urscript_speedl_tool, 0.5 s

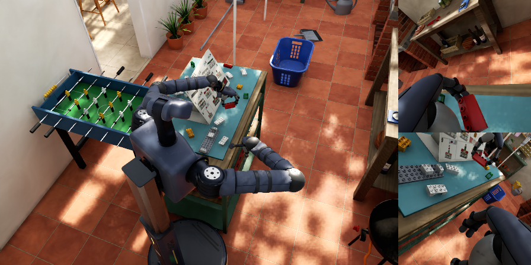R 152 1438 1084, 0 100 1, -4 -1 100, 44, tips 15 17 124, 24 77 126, 6 76 125, -10 40 66, -21 39 59. L 88 1422 1441, -1 100 -1, -97 -1 -22, 57, tips 15 -10 125, 24 -82 125, 7 -82 125, -10 -42 56, -22 -42 51. Base. Camera 2437, -5 76 65, 100 7 0

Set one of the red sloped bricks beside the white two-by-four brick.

speedl(in_tool([0.000, 0.000, 0.000, 0.00, 0.00, 0.00]), a=5) # right
rq_move(137) # right
set_thumb([0.000, 0.000, 0.000]) # right
set_index([0.000, 0.000, 0.000]) # right
set_middle([0.000, 0.000, 0.000]) # right
set_ring([0.000, 0.000, 0.000]) # right
set_little([0.000, 0.000, 0.000]) # right
speedl(in_tool([0.018, -0.027, 0.172, 0.00, 0.00, 0.00]), a=5) # left
rq_move(142) # left
set_thumb([0.000, 0.000, 0.000]) # left
set_index([0.000, 0.000, 0.000]) # left
set_middle([0.000, 0.000, 0.000]) # left
set_ring([0.000, 0.000, 0.000]) # left
set_little([0.000, 0.000, 0.000]) # left
set_base([0.000, 0.000, 0.000])
